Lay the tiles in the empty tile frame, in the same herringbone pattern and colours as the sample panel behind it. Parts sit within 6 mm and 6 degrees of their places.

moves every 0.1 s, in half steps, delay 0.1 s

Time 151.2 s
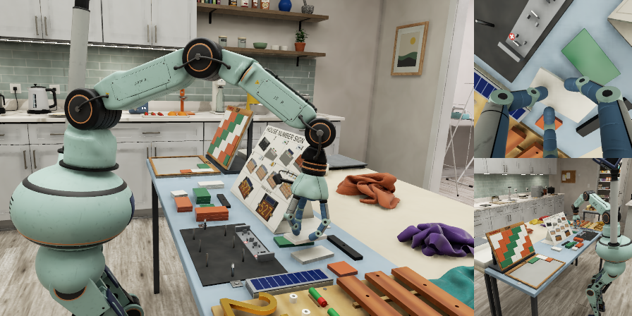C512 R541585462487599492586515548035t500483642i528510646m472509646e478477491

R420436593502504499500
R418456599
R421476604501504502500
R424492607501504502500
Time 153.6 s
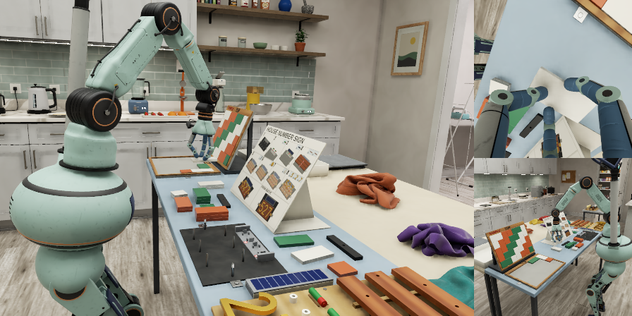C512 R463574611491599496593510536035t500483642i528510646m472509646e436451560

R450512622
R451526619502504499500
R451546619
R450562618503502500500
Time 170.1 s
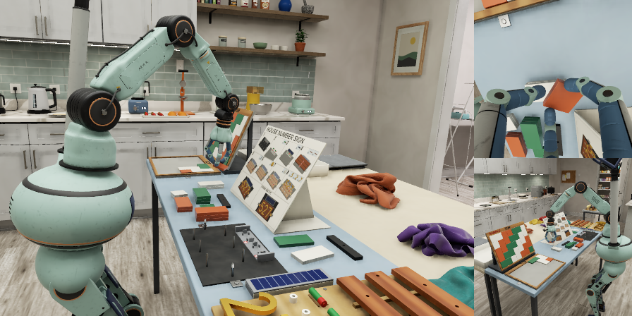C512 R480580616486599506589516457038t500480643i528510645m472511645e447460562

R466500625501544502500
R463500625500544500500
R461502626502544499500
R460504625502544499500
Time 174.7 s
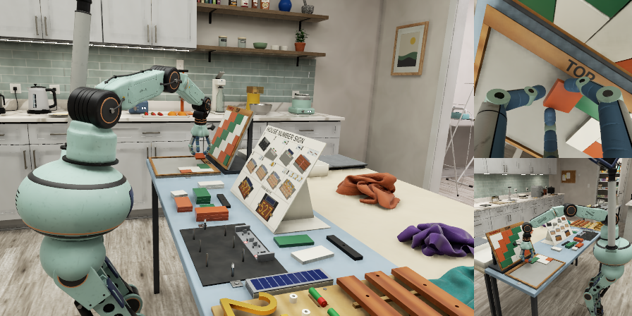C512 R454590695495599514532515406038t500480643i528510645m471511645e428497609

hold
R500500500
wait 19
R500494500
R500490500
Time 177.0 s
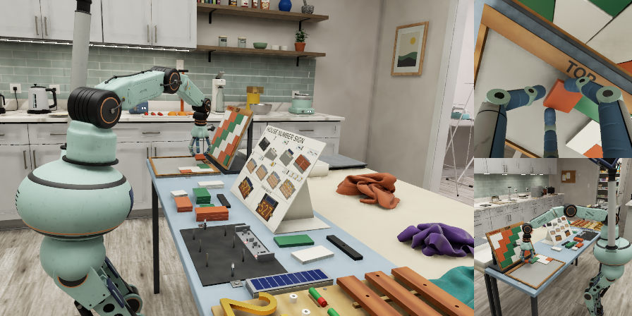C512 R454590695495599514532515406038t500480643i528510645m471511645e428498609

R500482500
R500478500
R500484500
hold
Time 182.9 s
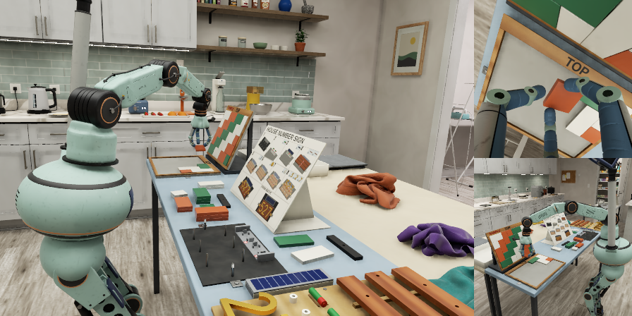C512 R454578695495599514532515406038t500480643i528510645m471511645e427491608

R500498500
hold
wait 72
R500510500499502498500
R502518499
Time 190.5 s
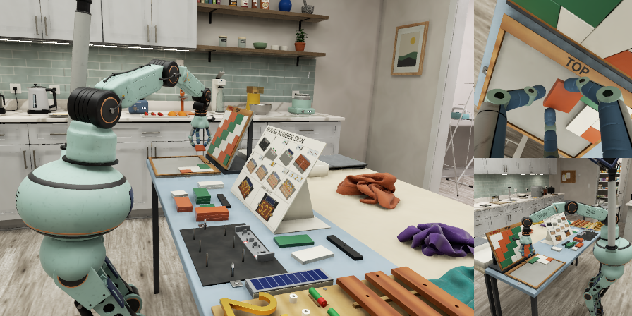C512 R454579695496599514531514406038t500480643i528510645m471511645e427492608

R502522499497500500500
R502522499497500500500
R500524500497500500500
R500522500497502500500
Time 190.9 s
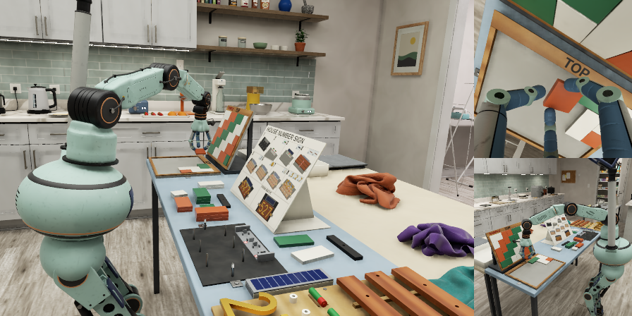C512 R454584695496599512531512406038t500480643i528510645m471511645e427496609

R499522498497502500500
R500520500497500500500
R500522500496500498500
R499522498
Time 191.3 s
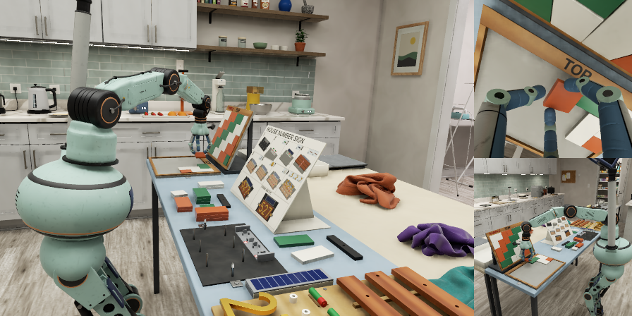C512 R454589694497600509530510405038t500480643i528510645m471511645e427500610

R500520500
R502522499497502500500
R502520499
R500516500
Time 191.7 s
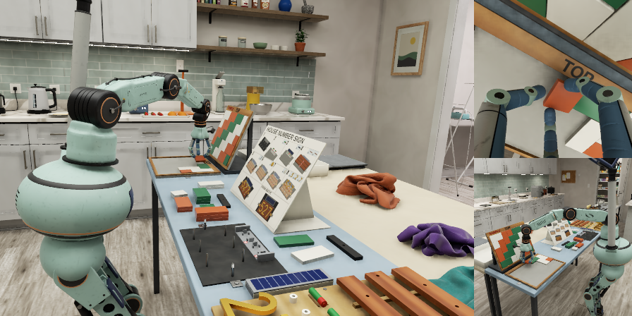C512 R454593694497600508529508405038t500480643i528510645m471511645e427504611

R500514500
R500512500
R502510499
R503510498
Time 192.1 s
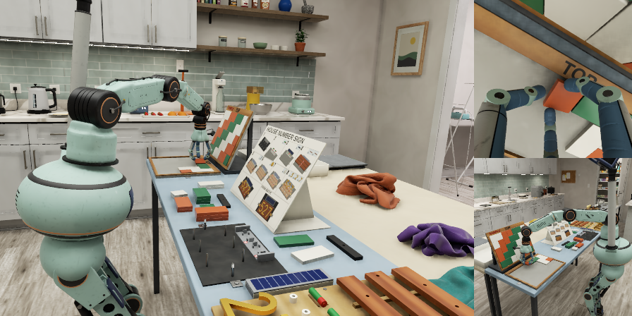C512 R454596694497600508529508405038t500480643i528510645m471511645e427506611

R505510496
R505508496
hold
hold
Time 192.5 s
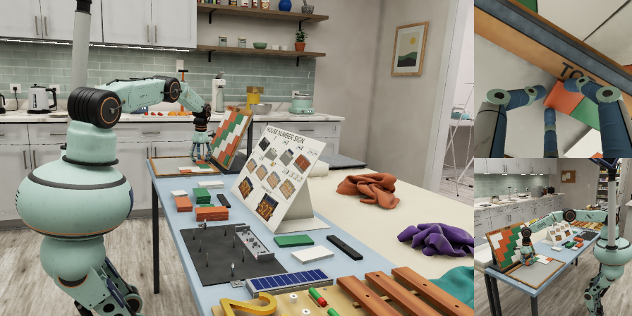C512 R455598693497600508529508405038t500480643i528510645m471511645e427507611

hold
hold
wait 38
R500500503i487496495m514496495
Rt500496501i491499497m510498497
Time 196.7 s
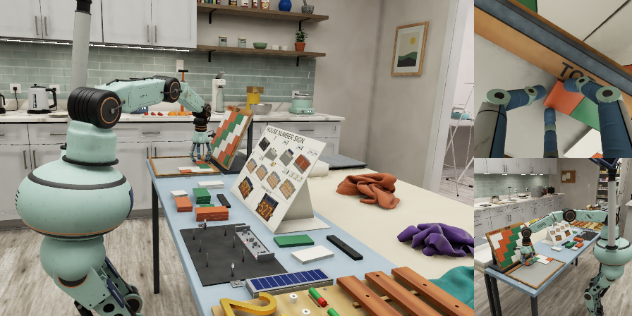C512 R455598693497600508529508405038t500480643i528510645m471510645e427507611

R500494503t500488503i500504500m501503500
R502482499t500482504i507508501m494507501
R507458482502502499500t500485502i508509501m493508501
R515436461500508500500t500491501i507508501m494508501
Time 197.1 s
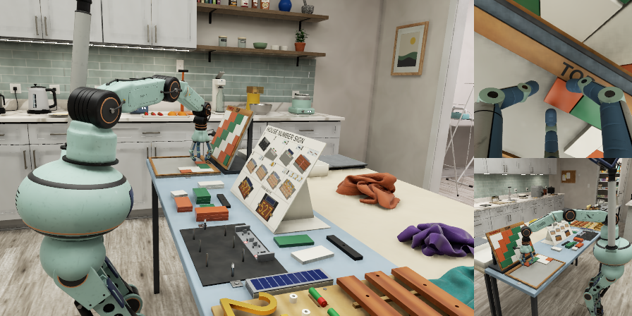C512 R455594692498600508529508405056t500463646i532516646m468516646e428501610

R526426426500514500500i503504500m498504500
R534432397500520500500
R535452379500522500500
R532474371500524500500
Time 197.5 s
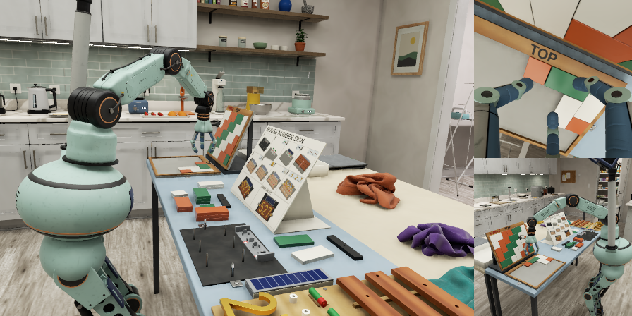C512 R462580672499600510516510402064t500460646i535520646m466520646e431474597

R528490367498524501500
R523500370498524501500
R522502372500524500500
R519502368500524500500
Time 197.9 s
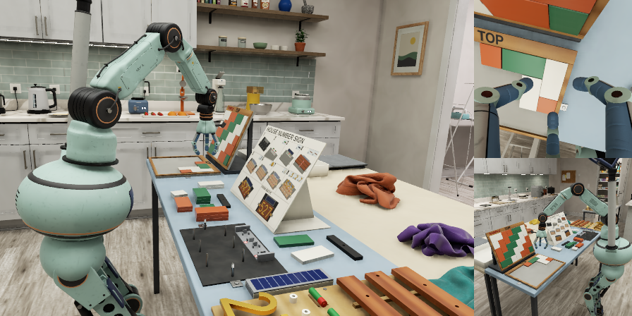C512 R468578643501599511497511401064t500460646i535520646m466520646e433457581

R515502367498524501500
R515502367498524501500
R515500367500524500500
R512500369500524500500
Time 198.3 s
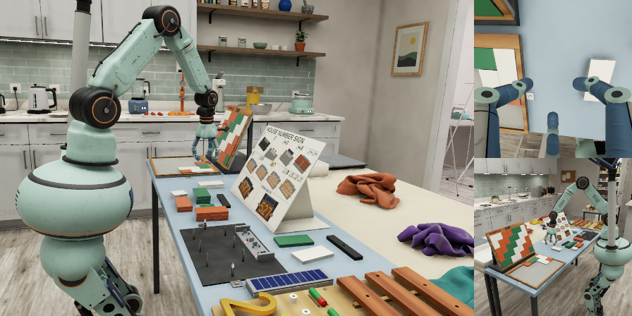C512 R471578614502599512479512403064t500460646i535520646m466520646e434447566

R512502369497524500500
R515502369497524500500
R516502371500524500500
R517500368500524500500
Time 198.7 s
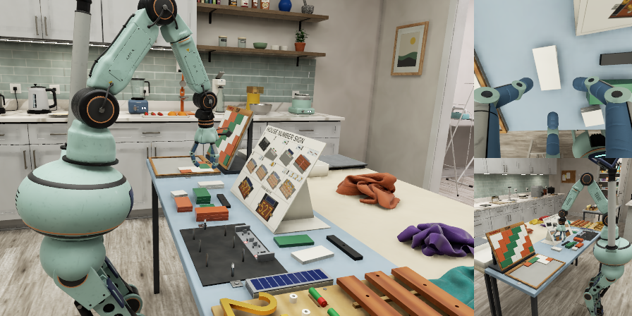C512 R474578585504599512461512409064t500460646i535520646m466520646e434441552

R518500367499524498500
R521502367499524498500
R526502371499524498500
R531502370498524501500
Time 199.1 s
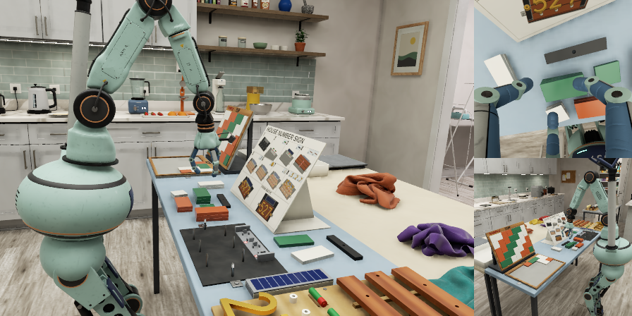C512 R477578560507599511447513416064t500460646i535520646m466520646e434438543

R533502370498524501500
R537502372499524498500
R546500376499524498500
R554500377499524498500
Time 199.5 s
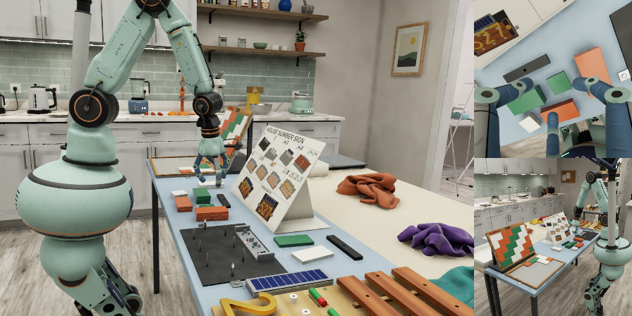C512 R486578528509599510431514429064t500460646i535520646m466520646e439439528

R560502382499524498500
R570502385499524498500
R582500393497524500500
R591500402499524498500
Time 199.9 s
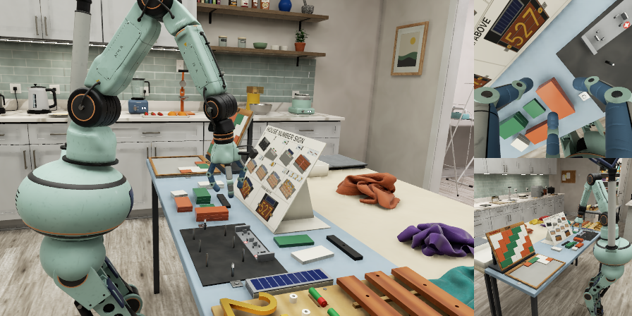C512 R501578503511599509419514443064t500460646i535520646m466520646e446445517

R599504413499524498500
R607510422499524498500
R615524433499524498500
R621538444500524497500
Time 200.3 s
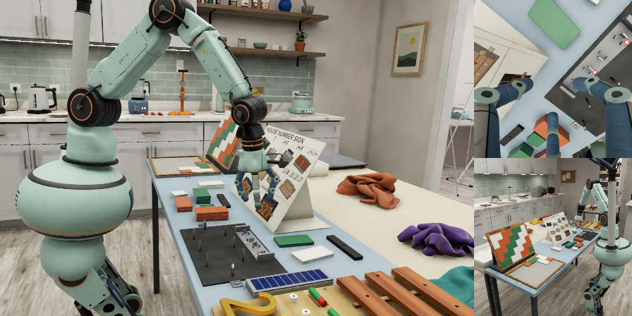C512 R524581486513599506410514459064t500460646i535520646m466520646e459457508

R616546458500522497500
R604544470498518497500
R572532485498512497500
R539518495500508497500
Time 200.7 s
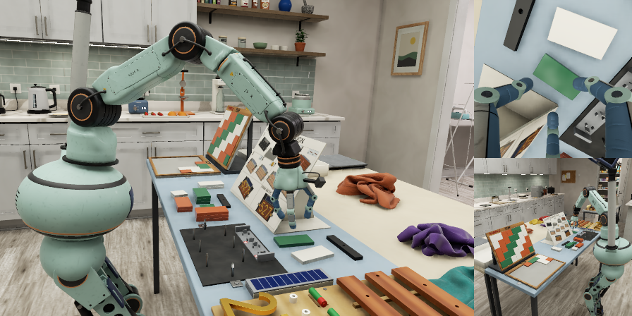C512 R545590478514599504405515472064t500460646i535520646m466520646e471476503

R517506502
hold
R501500502
hold
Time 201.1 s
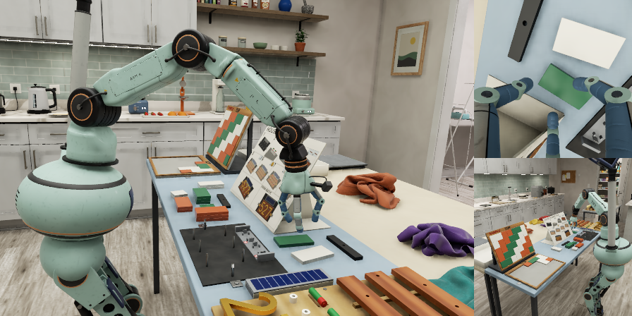C512 R547591478515599504405516474064t500460646i535520646m466520646e472477502

R502502499
R503508498503502500500
R505518494506502501500
R505530494504502502500
R502536496
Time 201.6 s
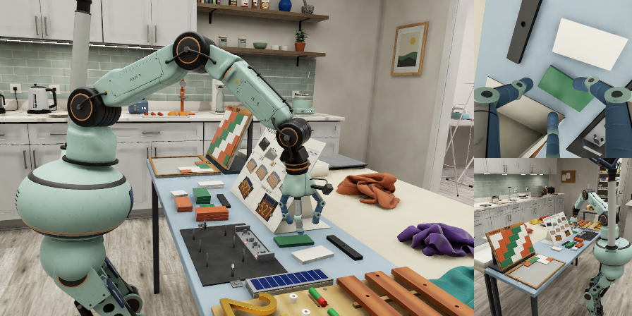C512 R548593477515599506405516475064t500460646i535520646m466520646e473481501

R502532499
R500526500
R500516500
hold
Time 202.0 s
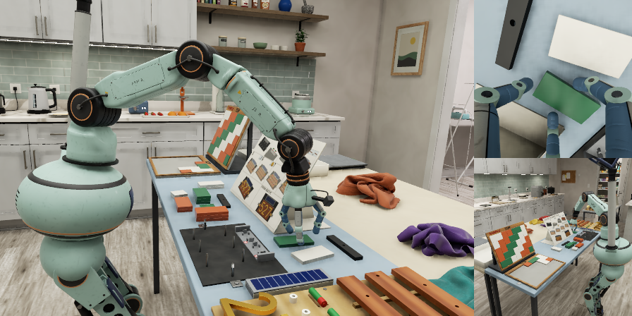C512 R548600477514599507404515475064t500460646i535520646m466520646e475485500

hold
hold
R498500501499502498500t500512500i490495500m510495500
R498500501496504498500
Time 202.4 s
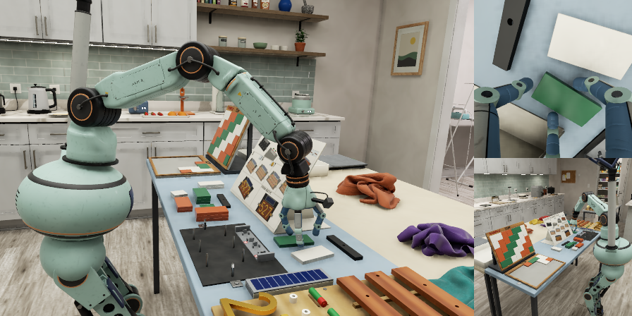C512 R548600477515599506404516476060t500462647i533519646m467519646e474485500

R498500501496502498500t500512500i490495500m510494500
Rt500505500i490495500m510494500
Rt500505500i500501500m500501500
Rt500501500i497500499m503500499
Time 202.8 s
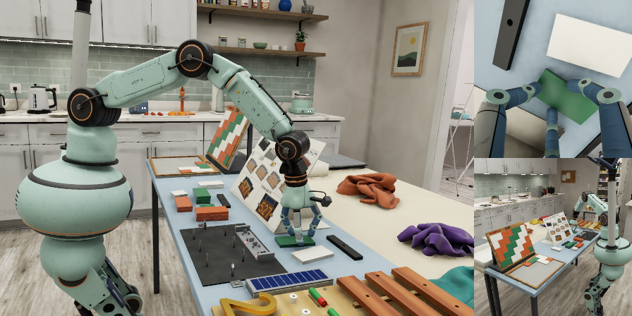C512 R547600477516599504404516476043t500474647i528515648m472514648e474484501

Rt500504499i493497497m508497497
Rt500507497i487494495m514494495
Rt500511495i482491493m519491492
Ri481492493
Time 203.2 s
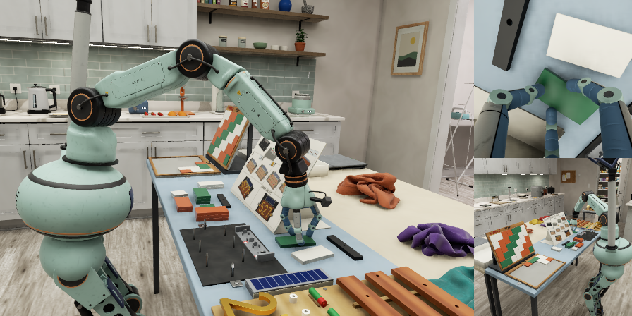C512 R547600477516599504404516476038t500480645i529513646m473512647e474484501

Rt500504498
hold
hold
hold
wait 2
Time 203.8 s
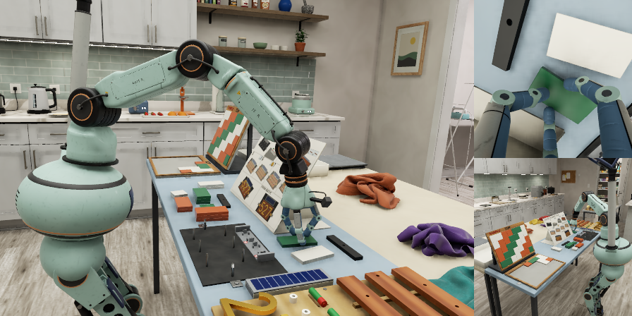C512 R548600477516599504404516476033t500486642i528509646m472509646e474484501

R499492498
R498482497
R492460493
R484436492500496500500
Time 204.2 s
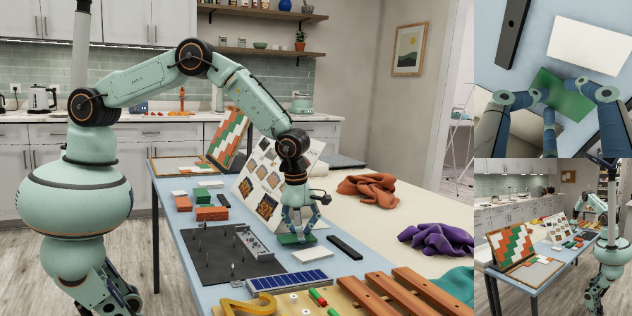C512 R547596476516599504404516476033t500486642i528509646m472509646e473481501

R455422504498490501500
R425420520498484501500
R404434539501478502500
R393454555500476503500
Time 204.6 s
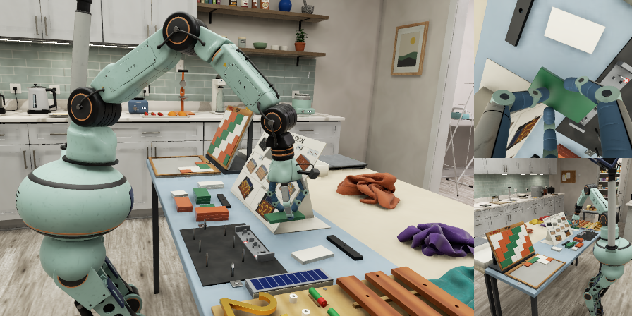C512 R533580480515599506408516466033t500486642i528509646m472509646e462462505

R391476572500474503500
R397492583500474503500
R400500590500474503500
R407500595500474503500
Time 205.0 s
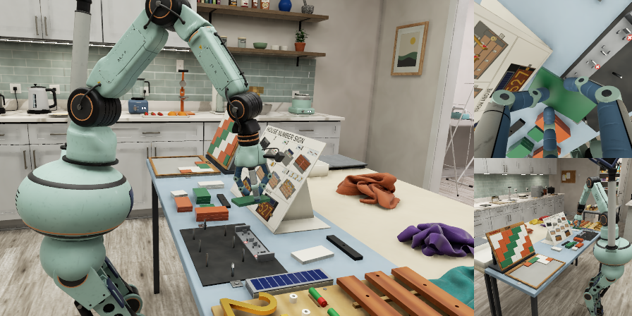C512 R510576498513599507416515448033t500486642i528509646m472509646e449447514

R413500600501474502500
R421502604501474502500
R426502610500474503500
R433500613500474503500
